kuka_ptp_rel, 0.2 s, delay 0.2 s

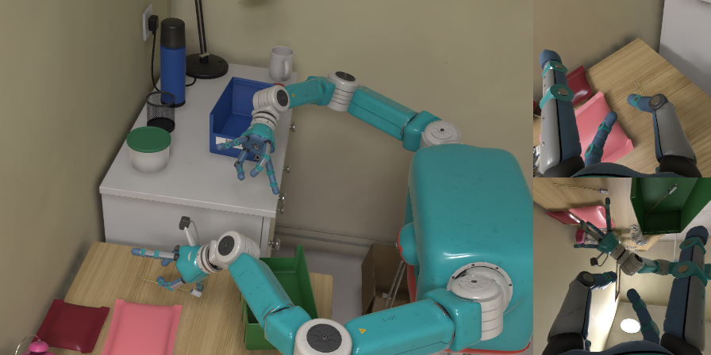R joints 88 56 -58 94 -50 43 94, 533 -27 252, 12 92 -39, -70 35 62, 24, tips 0 -19 123, 95 0 110, 0 19 123, -95 0 110. L joints 84 51 -70 92 -134 53 -7, 683 152 91, 76 -21 -62, 1 -94 33, 24, tips 0 19 123, 93 0 111, 0 -19 123, -101 0 104. Torso joints 265. Camera 439 1081 1068, 4 -80 -59, -99 -11 9

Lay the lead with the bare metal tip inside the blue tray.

L: PTP_REL {A1 2.67, A2 -3.45, A3 -1.04, A4 -6.48, A5 10.95, A6 5.31, A7 -12.28}
L: GRIP(24.4)
L: SET_ring({ring_x 1.7, ring_y 0.0, ring_z 0.9})
